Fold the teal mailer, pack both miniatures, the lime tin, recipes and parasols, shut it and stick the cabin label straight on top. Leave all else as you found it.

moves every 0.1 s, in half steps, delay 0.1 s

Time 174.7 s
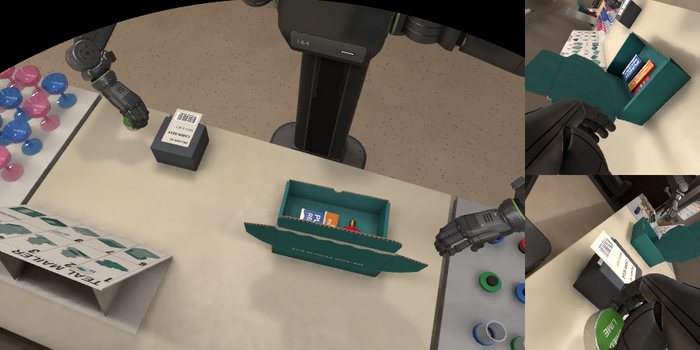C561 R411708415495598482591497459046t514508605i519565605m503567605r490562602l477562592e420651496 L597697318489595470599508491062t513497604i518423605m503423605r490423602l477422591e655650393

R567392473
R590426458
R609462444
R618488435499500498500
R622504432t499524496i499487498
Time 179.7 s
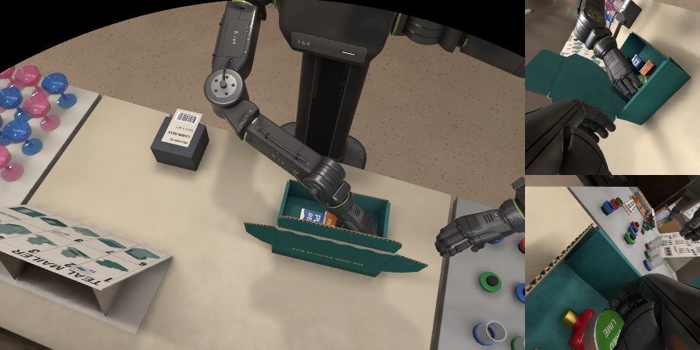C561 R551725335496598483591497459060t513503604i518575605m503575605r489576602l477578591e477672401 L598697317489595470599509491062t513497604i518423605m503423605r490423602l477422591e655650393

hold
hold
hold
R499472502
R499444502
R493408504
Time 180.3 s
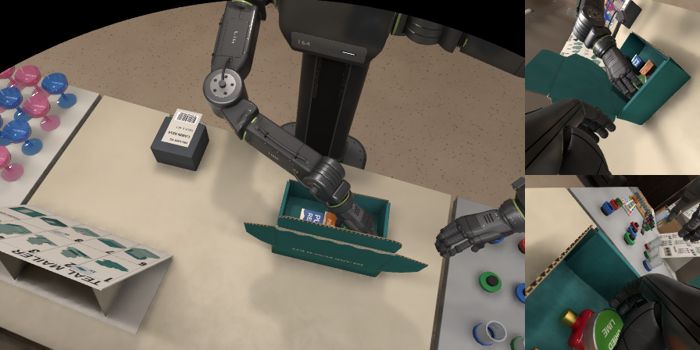C561 R551721335496598483591497459060t513503604i518575605m503575605r489576602l477578591e476671400 L598697317489595470599509491062t513497604i518423605m503423605r490423602l477422591e655650393

R481390508i500501500m500501500r500501500
R446398516498502499500e442448507
R409424525e411462525
R379454534496504499500e387474542
R363474539496504499500
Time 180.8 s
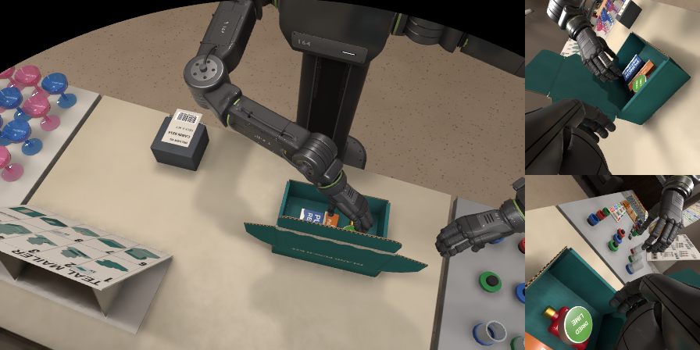C561 R539704338496598481591496458061t513503604i518576605m503576605r489577602l477578591e463662403 L598697317489595470599509491062t513497604i518423605m503423605r490423602l477422591e655650393

R357484539496504499500
R355488539496504501500
R355490539496504501500
R355490539496504501500
R356490541496504499500e414496589
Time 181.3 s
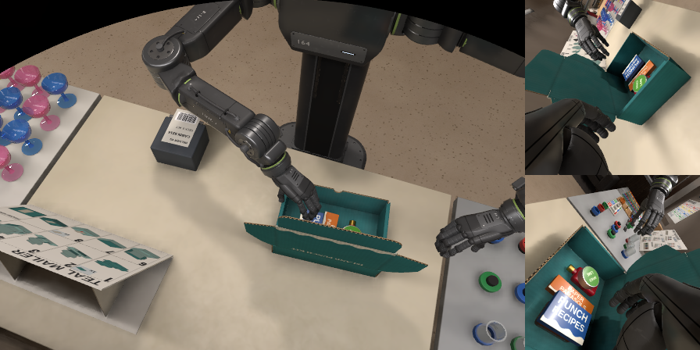C561 R508701346495597477589494455061t513503604i518576605m503576605r489577602l477578591e440662419 L598697317489595470599509491062t513497604i518423605m503423605r490423602l477422591e655650393

R355490539496504499500
R355490539494504500500
R363490537496504501500
R400494528496504501500
hold
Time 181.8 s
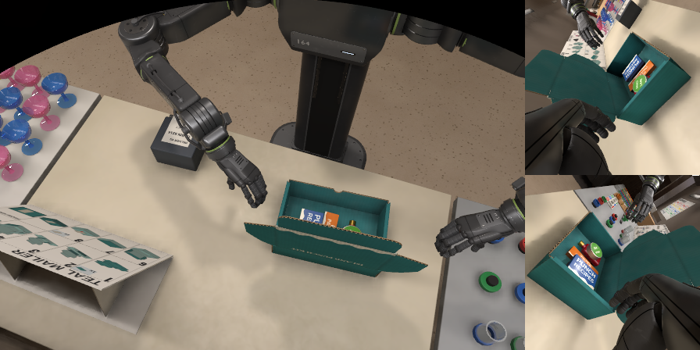C561 R483699352495596473588492453061t513503604i518576605m503576605r489577602l477578591e426661437 L598697317489595470599509491062t513497604i518423605m503423605r490423602l477422591e655650393

R480500508
hold
hold
hold
B497503496
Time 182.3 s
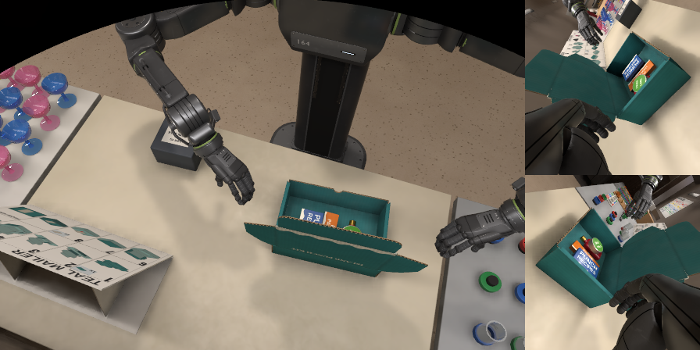C561 R481699353494596473588492453061t513503604i518576605m503576605r489577602l477578591e425661439 L598697317489595470599509491062t513497604i518423605m503423605r490423602l477422591e655650393

B489513483
B480526467
B472536454
B468540449
B469538452
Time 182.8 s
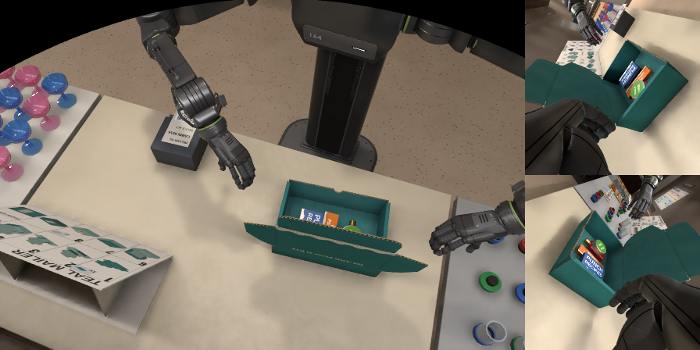C561 R483699368491596474581492442061t513503604i518576605m503576605r489577602l477578591e439661460 L595696318485595472597509479062t513497604i518423605m503423605r490423602l477422591e662650386

B476530461
B486518477
hold
hold
hold
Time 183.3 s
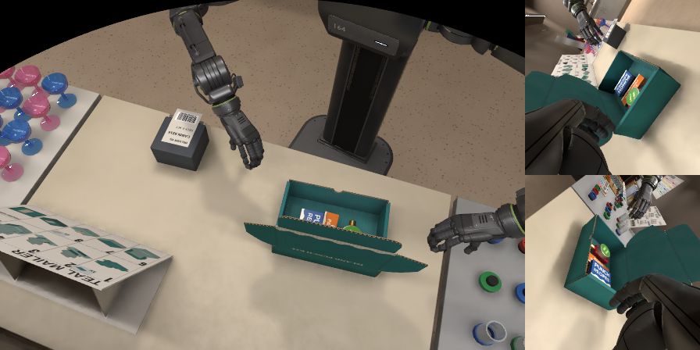C561 R486699376489596475577492436061t513503604i518576605m503576605r489577602l477578591e448661471 L593697318484595473595508471062t513497604i518423605m503423605r490423602l477422591e665650381

hold
hold
hold
hold
hold
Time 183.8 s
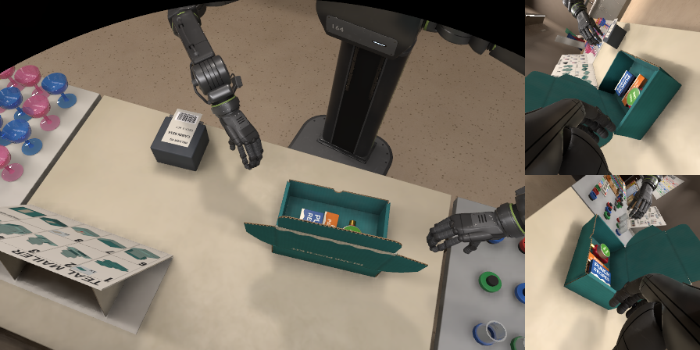C561 R486699376489596475577492436061t513503604i518576605m503576605r489577602l477578591e448661471 L594697318483595473595509472062t513497604i518423605m503423605r490423602l477422591e665650381

hold
hold
hold
hold
hold
R503496482490488503500 L485496500489506505500
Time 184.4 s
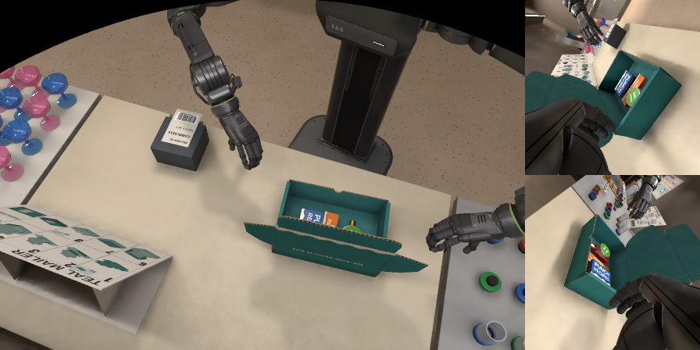C561 R486699376489596475577492436061t513503604i518576605m503576605r489577602l477578591e448661471 L594697318483595473595509472062t513497604i518423605m503423605r490423602l477422591e665650381

R509494460481478506500 L471494500478514509500
R512492442473468508500 L460492498469518514500
R512492436469466509500 L457492496465520515500
R511492434469466509500 L457492494465520517500
R512492436469466509500 L458492492465520517500
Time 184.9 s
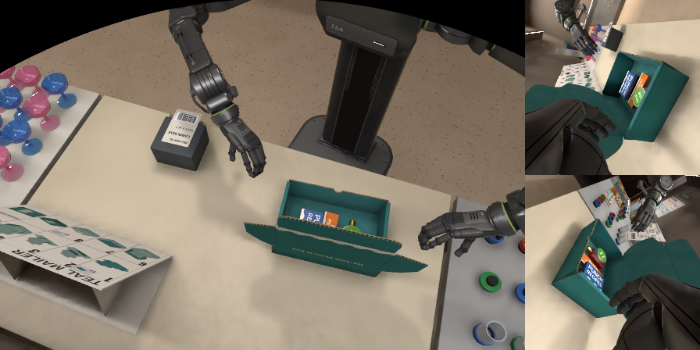C561 R488698366491591460587488452061t513503604i518576605m503576605r489577602l477578591e451665464 L587695317473588460591510461062t513497604i518423605m503423605r490423602l477422591e665651381

R512490436469464509500 L457494490465520517500
R512492436467464510500 L458494485463520515500
R511492434467464510500 L461494482463522515500
R510492434467466510500 L463494480465522515500
R510492434469466509500 L464494477465522515500
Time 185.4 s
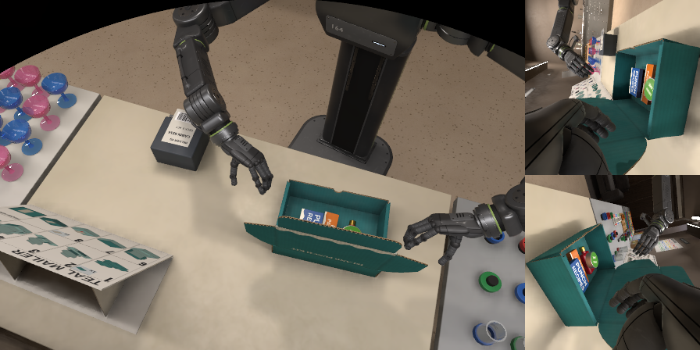C561 R490696352498580440597486479061t513503604i518576605m503576605r489577602l477578591e458670453 L578694313457572445583508445062t513497604i518423605m503423605r490423602l477422591e662653378

R510492434469466509500 L464494477467518514500
R511492434470464511500 L474494483474512512500
R511490432468464512500
R511490432467466510500
R510492436469468509500
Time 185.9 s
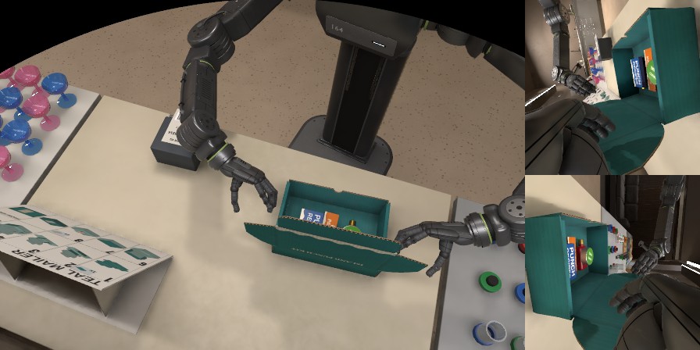C561 R493694337511566425599491507061t513503604i518576605m503576605r489577602l477578591e470671438 L572693309445557439576504436062t513497604i518423605m503423605r490423602l477422591e659655376

R510496457479478506500
R506496479
hold
hold
R499498504498500501500
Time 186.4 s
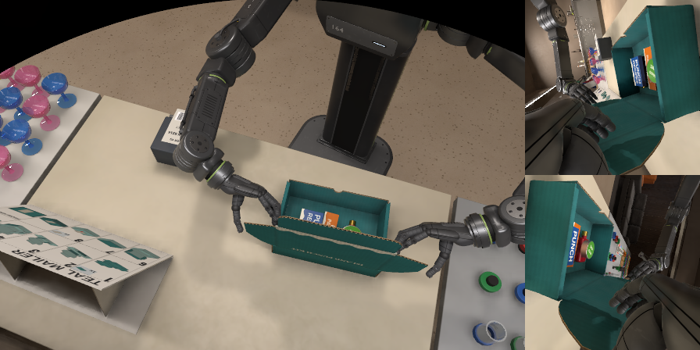C561 R494693329519557420598495520061t513503604i518576605m503576605r489577602l477578591e479668430 L572693309445557439576504436062t513497604i518423605m503423605r490423602l477422591e659655376

hold
hold
hold
R510500491 L482500495
R518500478499506502500 L467500489498498499500
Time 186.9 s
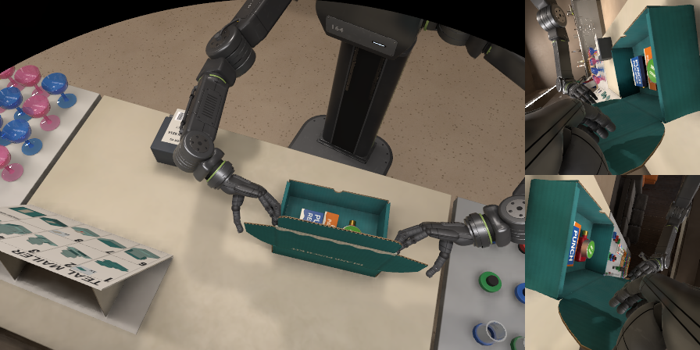C561 R495693328519557420598496520061t513503604i518576605m503576605r489577602l477578591e479668429 L571693309445557439576504436062t513497604i518423605m503423605r490423602l477422591e659655376

R523500480499518502500 L465500496498486499500
R524498495499532504500e458522535 L475498508499470496500
R521496513499542504500 L485496521499458496500
R520494523499548504500 L490492528499452496500
R520496523499546502500 L492492528498454499500
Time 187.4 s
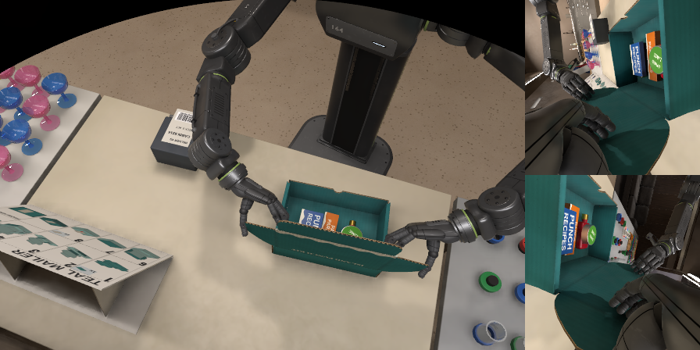C561 R498693327496557418600500495063t513501604i518576605m503576605r490577602l477578591e473670435 L567693310464558427590500456063t513499604i518423605m503423605r490423602l477422591e659653376

R520496517498542501500 L489494526498460499500e502470501
R519496513500540500500 L487496525500462500500
R521496513501542502500 L485498525499460498500t500497501r499500501
R523496514501544502500t500504501 L482496524499454498500t500496501
R527498515501546504500 L482494522497450497500t501494501
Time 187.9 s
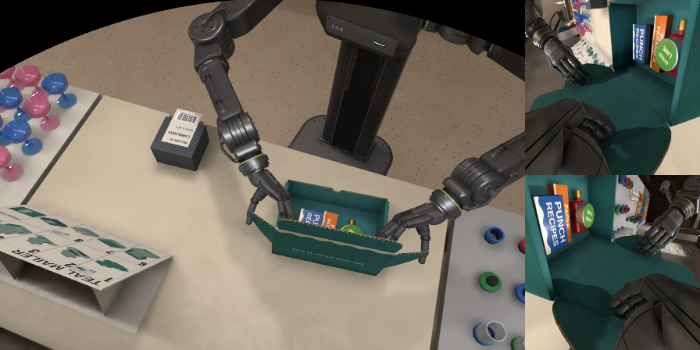C561 R501693329471557424594502465065t512499604i518576605m503576605r490577602l477578591e466665440 L566693314488558420599498483068t511503604i518423605m503423605r489423602l477422591e660651377

R531496512499546502500t500503501i500496500m500496500r500496500l500497501 L477492521497450497500t501496501i500504500m500504500r500504500l500502501
R538496509499542502500t501502500i500495500m500495500r500495500l500496501 L468494524497456497500t501497501i500505500m500505500l500503501
R546494507498534501500t501501500i500495500m500495500r500495500 L460494527498464499500t501497501i500505500m500505500r500504500l500503501
R554494505i500499500m500498500r500495500l500495500 L450496530t501497501i500505500m500505500r500504500l500505501
R556494500t502512502i500496500m500499500r500495500l499495500 L446496529t501493501i500501500m500500499r500505500l500506500
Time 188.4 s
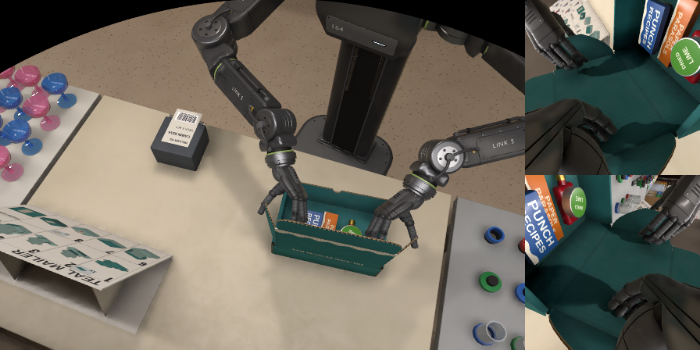C561 R508692331454557432584502445062t511497604i518571605m503571605r490571602l477573592e470667437 L561692318508557418600497508065t512506604i518429605m504429605r489428603l477426592e652653371

R558498491t502521501i500492500m500497500 L442500522t501488502i500502500m500500499
R543500489t502523501i500492500r500499500l500499500 L453500512t501494501i500495500m500495500r500499500l499501500e455496476
R502500501t501512500i500498500m500499500r500502500l500502500 L496502501t502491500r500493500l499493499
R459498517t500497500i500508500m500505500r500507500l501504500 L540500494i500494500m500495501r500492500l500492499
R430496525498498501500t500489499i500512500m500508500r500508500l500508499 L570498491500502500500
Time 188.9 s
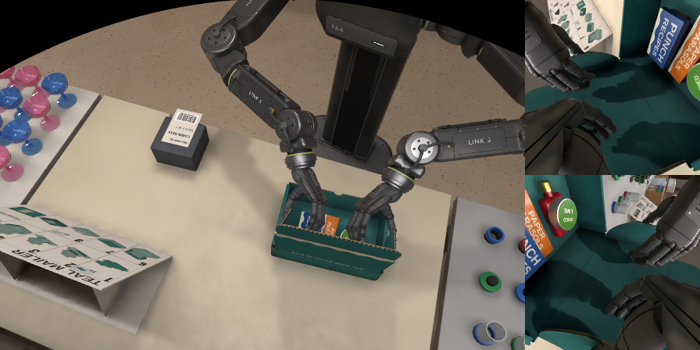C561 R513693330453557433583503444043t512513605i518567605m503570605r490570602l477571592e473668434 L556692319509557418599497510060t512498604i518425605m503425605r489426603l477424591e648653369

R431496533498494501500t500488499r500507500 L575496498500506500500t501496500m500499500
R455494551500492500500t500491499 L564494525500506500500
R482494570t500496500 L548492555500506500500t500500501
R503492585t501500500 L534492578t500502500
R514488579499500496500t500498500i500504500m500504500r500504500l500503499 L536492577503500503500t500503500
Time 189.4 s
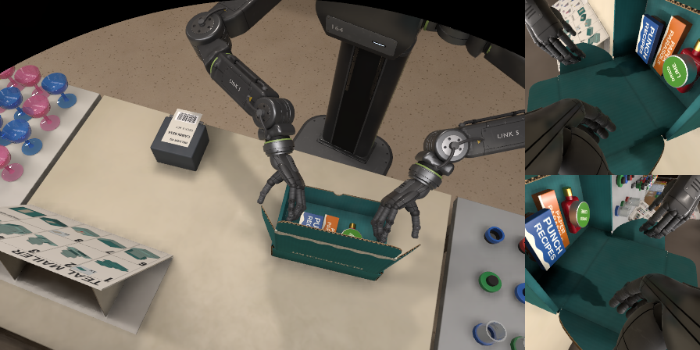C561 R505691341455557431585503447063t512501605i518576605m503577605r490577602l477578591e463668444 L568692325506556418600498506059t513495605i518424605m503424605r489423602l477422591e661653377

R515472550495504483500t500492500i500510500m500509500r500509500l500507497 L558492545513494509500
R515458516491508469500t500488499i500512499m500512500r500512500e493508512 L584492508524488518500
R514444492487512458500l500507497 L601492482532484522500
R513442481486514454500r500505500l499505497 L601490469535480525500
R513440479484514455500 L581482463535480525500
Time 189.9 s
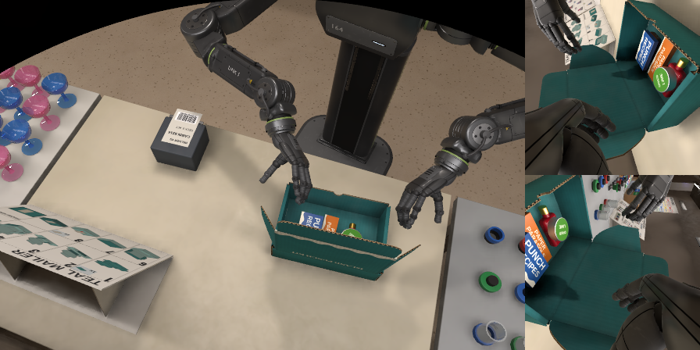C561 R509684345463561430580482443081t513490603i518588604m503589605r489589602l477585587e461671448 L584691328505569428599507513061t513497604i518424605m503424605r489423602l477422591e673653390

R511440480484514455500i500501500 L557474460533480526500
R511440480484514455500 L532470461533480526500
R511438480484514455500 L514470464533482526500
R511440482482514455500 L500468465533482526500
R513438481482512455500 L491464463533482526500
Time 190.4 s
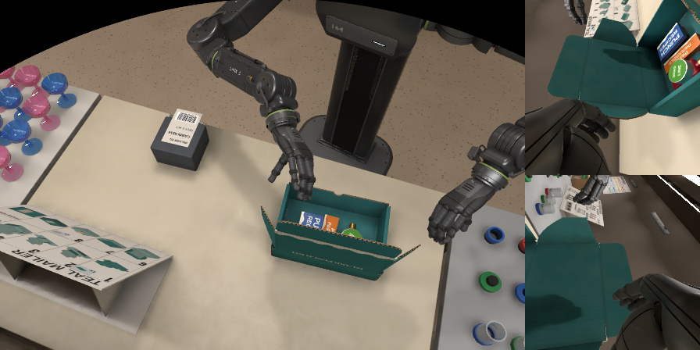C561 R511671340476563426564453439081t513489603i518588605m503589605r489590602l477586587e466676445 L591686321499585447594519529061t513497604i518424605m503424605r489423602l477422591e675652392

R511442482482512455500 L484462461533480526500
R511444480484514455500 L480460460533482526500
R511452482484514455500 L480460460533482526500
R516462476484514455500 L479460458533482526500
R524472463482514455500 L482460460533482526500
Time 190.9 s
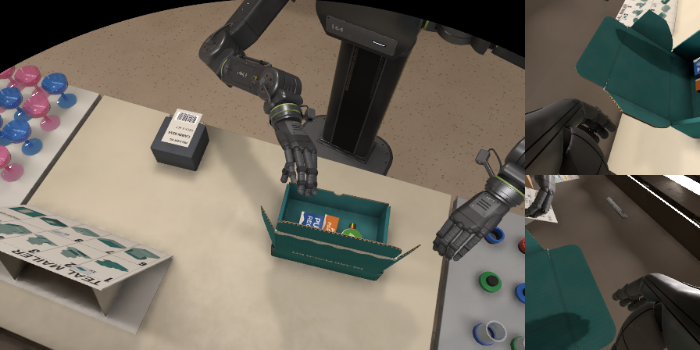C561 R515661335489560421539429441081t513489603i518588605m503589605r489590602l477586587e474683441 L587679313489594468585526547061t513497604i518424605m503424605r489423602l477422591e669650385

R534488446482514455500 L482464460533482526500
R546516424482514455500 L483468463533480526500e463486467
R551536420485512458500e619546458 L481476466533480526500
R539536442489510472500e588530472 L479484471533480526500
L474498476533482526500
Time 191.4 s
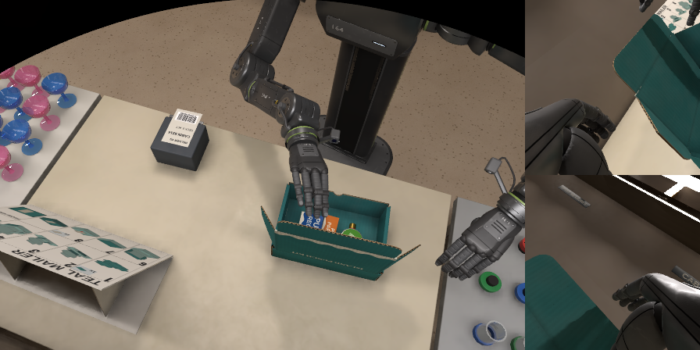C561 R523663321499554416510416446081t513489603i518588605m503589605r489590602l477586587e494693432 L583674305474596490572526564061t513497604i518424605m503424605r489423602l477422591e662648378

L462524486533482526500
L449554499533482526500
R501498504 L444582508533480526500
L448590514530482522500
L464566513520488517500
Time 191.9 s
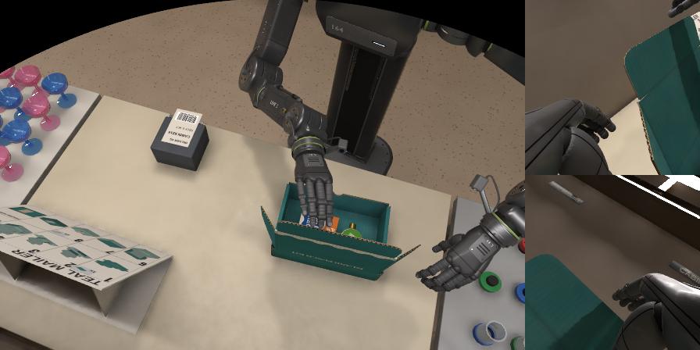C561 R524664320499553415508415447081t513489603i518588605m503589605r489590602l477586587e496694432 L573685305458590508559521578061t513497604i518423605m503424605r489423602l477422591e657651374

hold
L493510506503498503500
L499500504
hold
R499500502
R498516492e498494499 L498498499
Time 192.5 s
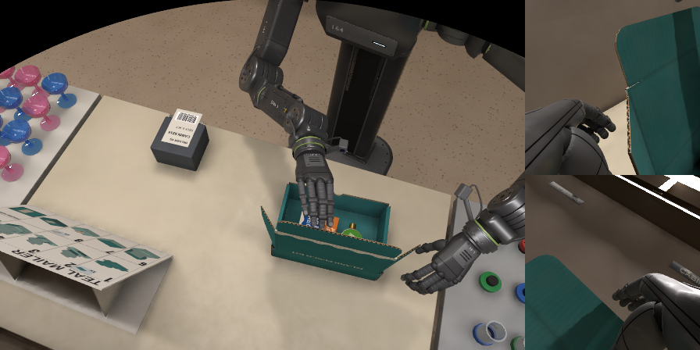C561 R524664320499553415508415447081t513489603i518588605m503589605r489590602l477586587e496694432 L571689306454588511556519581061t513497604i518423605m503424605r489423602l477422591e656653374

R494536481e495492497 L496498493
R496542493e487496504 L492498488
R503532518e482510516 L491498484
R509524545 L492498488500502500500
R513522559i501495502
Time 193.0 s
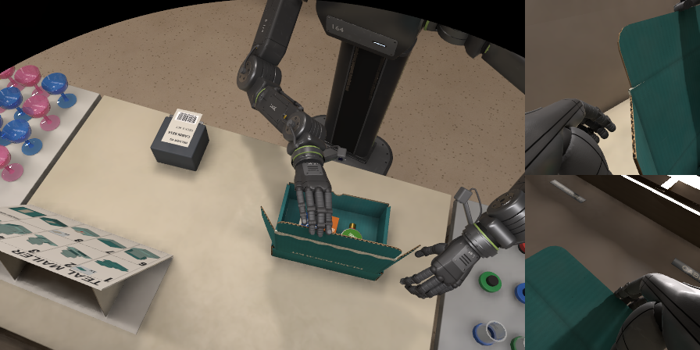C561 R524669320499552415508415448081t513489603i517594602m503592605r489590602l477586587e493695434 L570689303454588511556519580061t513497604i518423605m503424605r489423602l477422591e653653372

R514530561i501492503m501496501
R513540557i501489504m501494501
R513554550i501487505m501492502r500496501
R510568541i501485506m501490502
R507580529i501482507m501488503r501493502
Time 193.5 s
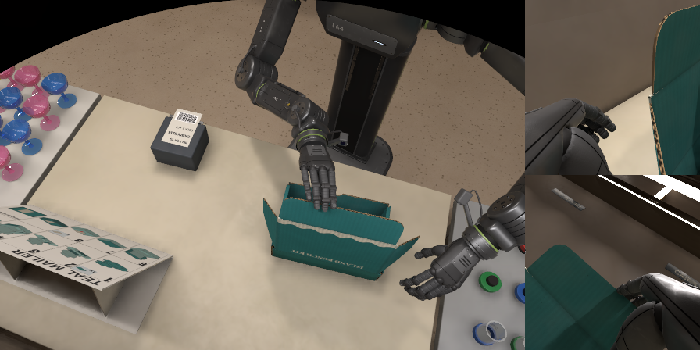C561 R527672333499550413508414450081t513489603i518598600m503597603r489595600l477586587e493704442 L569689303454588511557519580061t513497604i518423605m503424605r489423602l477422591e652653371

R504578522i500482506m501489502r501494502
R503570518i500487504r500499500
R502566514i500493502m500501500r500501500
R499532504i500498500m500505499
R496486495i499500500r500502500e488482487
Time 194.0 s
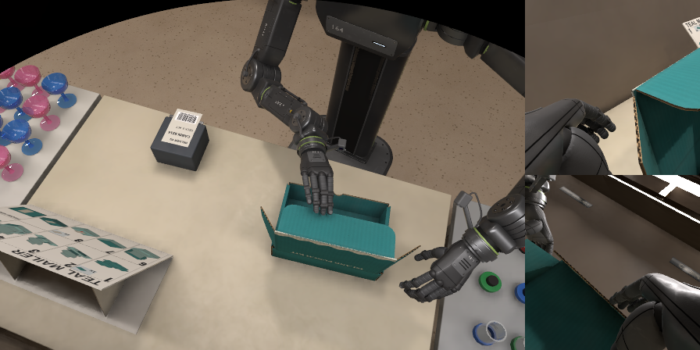C561 R528687336499552415508415448081t513489603i518581607m504585606r490589602l477586587e496711449 L570689302454588511557519580061t513497604i518423605m503424605r489423602l477422591e653653372

R493446483i499501499e475460466
R491424478i499503499
R493418483i500504498
R496414493i500506498
R474432504509496495500i500507497
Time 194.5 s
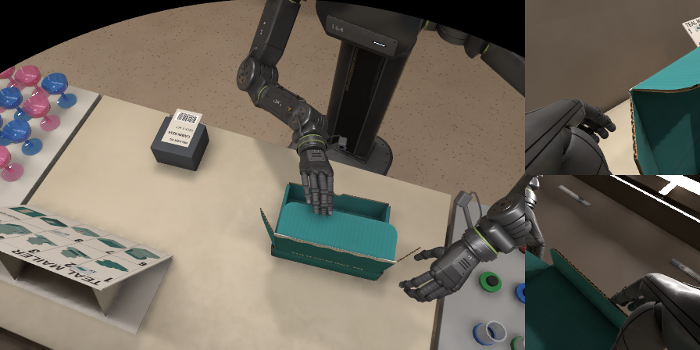C561 R527677332499553415508415447081t513489603i517582606m504589605r490590602l477587586e492702442 L569689302454588511557519580061t513497604i518423605m503424605r489423602l477422591e653653372

R441458512522492489500i500507497
R408484515535488483500
R393496518540486482500
R387502519542484481500
R389502519542484479500
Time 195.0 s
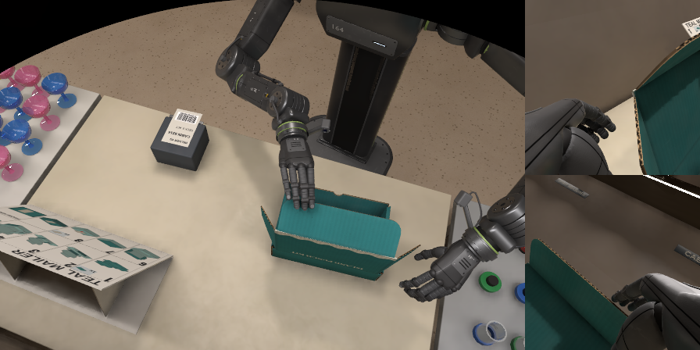C561 R514671334509567427505426433081t513489603i517585605m504589605r490590602l476587586e474688444 L569689302454588511557519580061t513497604i518423605m503424605r489423602l477422591e653653372

R396506515542486479500
R407510509542486479500t500504501i500501500m500498500r500499500l500499501e453430512
R424518496544486478500t500510501i500495500m500493500r500493500l500494503
R442530482544486478500t500509501i500491500m500488500r500488500l500491504
R464542465542486479500t500507500m500494500r500489500
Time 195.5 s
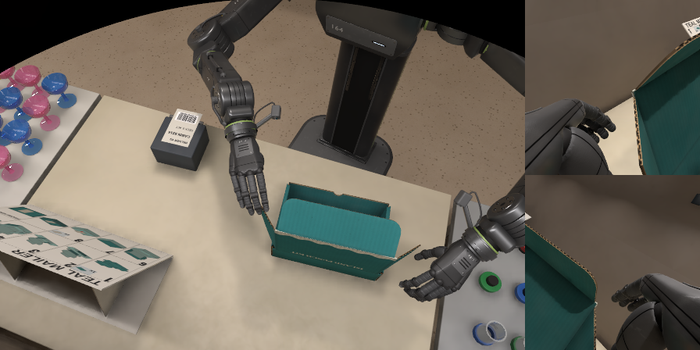C561 R495675336526583451504449414076t513495604i517582606m504585605r490586603l476584588e465674445 L569689302454588511557519580061t513497604i518423605m503424605r489423602l477422591e653653372

R483554451542486479500t500505500i501497499m500495500r500496500l500499500
R498556446538486480500t500505500r500497500l500499501
R505554446535488483500t500502500i501500500m500499500r500500499
R509550453531488486500m500498500r500498500l501497501
R510536470522492491500i500499500r500499500l500499501
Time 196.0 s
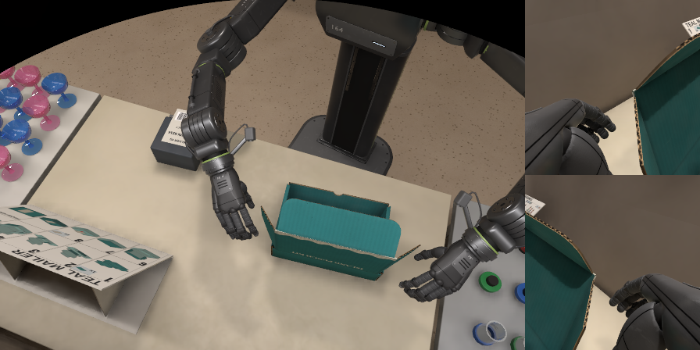C561 R492685326542588479508474404063t513502604i518577605m504578605r490578602l476579590e479665429 L569689302454588511557519580061t513497604i518423605m503424605r489423602l477422591e653653372

R511520488
hold
hold
hold
L499498502
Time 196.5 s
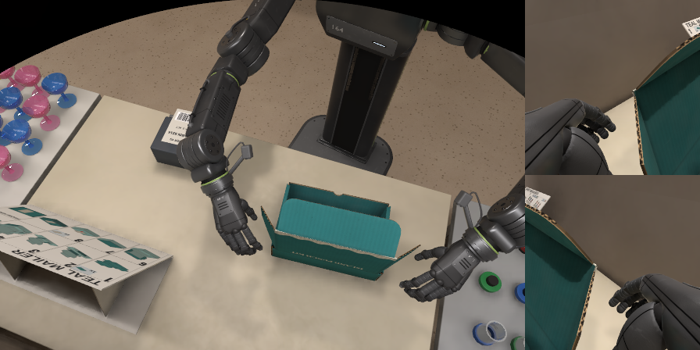C561 R493689323545588487510481402062t513502604i518576605m504577605r490577602l476578590e487661424 L569689302454588511557519580061t513497604i518423605m503424605r489423602l477422591e653653372

hold
hold
R502498508
hold
hold
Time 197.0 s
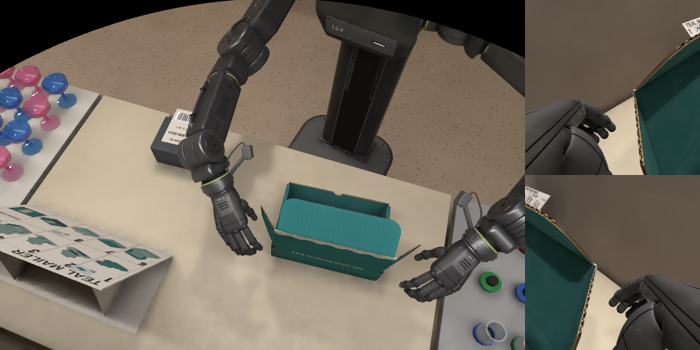C561 R493689323545588487510481402062t513502604i518576605m504577605r490577602l476578590e486661424 L569689302454588511557519580061t513497604i518423605m503424605r489423602l477422591e653653372

hold
hold
R526498503t500504500i500496500m500495500r500496500l500496501 L479498515t500496500i500505500m500504500r500504500l500504501
R548500500t500506500m500498500r500493500l500494501 L462498528t500495500i500502500m500501500r500506500l500505501e489492493
R559500503t500503500m500498500r500499500 L452498535t500497500m500502500r500501500e489490491
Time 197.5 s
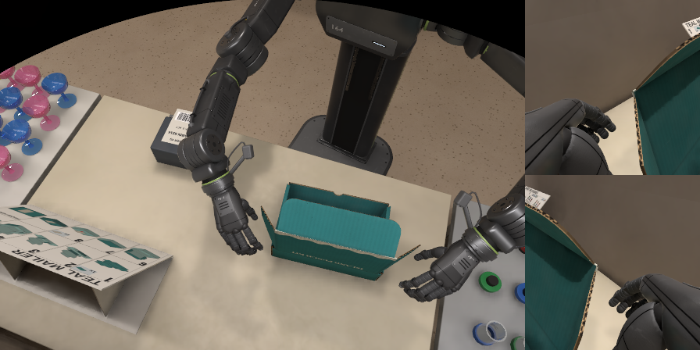C561 R495689323545588487510481402058t513504604i518574605m504575605r490575602l477576591e486662424 L568689303454588511557519580058t513496604i518426605m503425605r490425602l477424591e652653371

R555500509t500505500i500494500m500495500r500496500l500494500 L457498536t500495500i500505500m500505500r500504500l499505500e492490494
R550498512t500505500i500494500r500495500l500494500 L462498532t500495500i500505500r500505500l499505500e489494493
R543500512i500494500r500495500 L466500531m500505500r500505500l500505500e488496495
R534504521498500499500t501505500m500495500r500495500l500498500 L477504536496500501500t501495500i500505500m500505500r500505500
R524510532494500500500t502502500i500499500m500499500 L492508542494500502500t502499500i500501500m500501500l500501500
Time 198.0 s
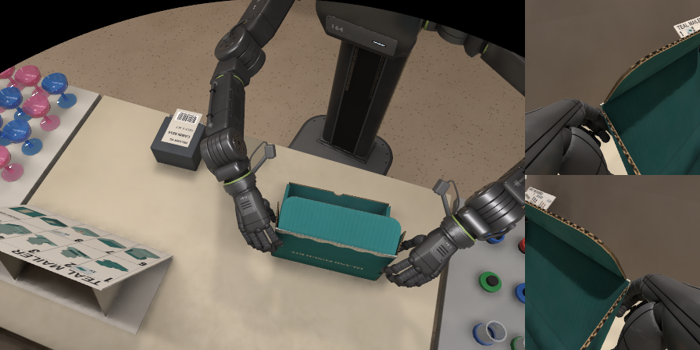C561 R505689324544589487510481402046t511509604i518566605m504569605r490568602l477567592e484667426 L560689309454588511557519580048t510491604i517431605m504431605r490432602l477432592e651651371

R517514543488500502500t503510500i500496500m500498500r500495500l500498500 L504514547489500503500t503494500i500503500m500501500
R514516548484500503500t503518498i499492499m500497499 L510516547485500505500t503489499i500505499m500502499
R513520548480500504500t503523496i499488498m500494499r500500499l500501500 L511520549481500506500t503488499m500503499
R513524548478500504500t503517496i500490498r500497500l500497500e459546550 L510524547481500506500t502490499i500506499m500505499
R511530545478500504500t502508499i500490499m500495500r500494500l500493500e463542551 L508528546479502506500t502503501i500500501m500501501
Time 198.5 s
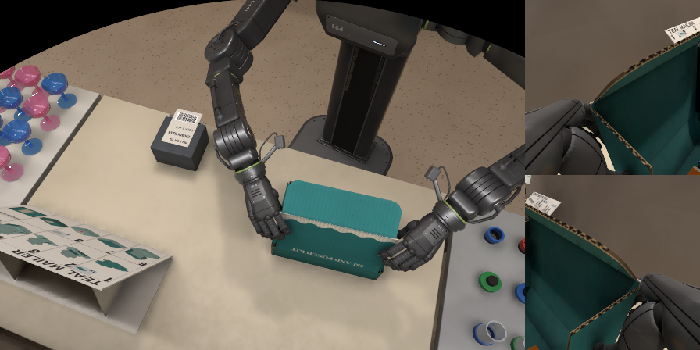C561 R509692331542588478510472405027t511523603i517563605m504564604r490564602l477566592e474677436 L561692317452588502556529578036t511483604i518435605m504435605r490434602l477433592e659652376

R510532541478498504500t501499501i500492500r500492500l500492500 L506532542478502504500t502506501
R509536537479498506500t500496501i500494500m500499500 L506536540478502504500t502507501
R508540535479498506500t500496501i500496500m500501501 L505538538479500506500t503505501
R508542533479500506500t501497501i500498500 L506540534479500506500
R507542531478500504500t501498501i500499500 L507540531479502506500
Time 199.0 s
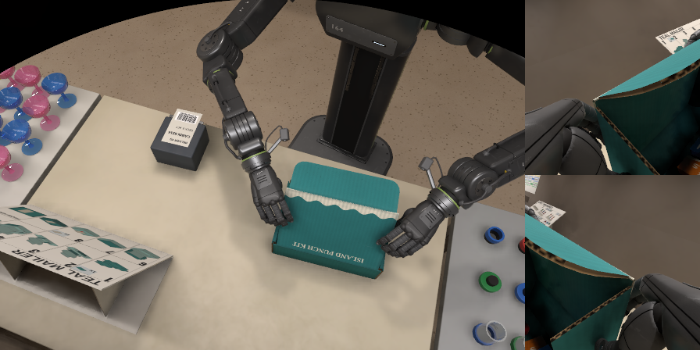C561 R510699338539585465512458410027t511521604i518560605m504561605r490556602l477558592e469685446 L563699324449585489554542573040t511488605i517435606m504435606r490434602l477433592e664657380

R504544528478500504500t502498500 L510540526478502504500
R499542523481498506500i500499500m500501500 L511540522480500504500t504503500i500497500m500497500r500497500l500497500
R498532515487500504500t502499500i500499500 L510532514487500504500t504505500i500496500m500495500r500496500
R495518510492500502500i500499500 L507524504492500502500t504503500i500498500m500497500r500498500
R479506506t501500500i500499500 L504516499t503506499i500496499m500495499r500495500l500497500
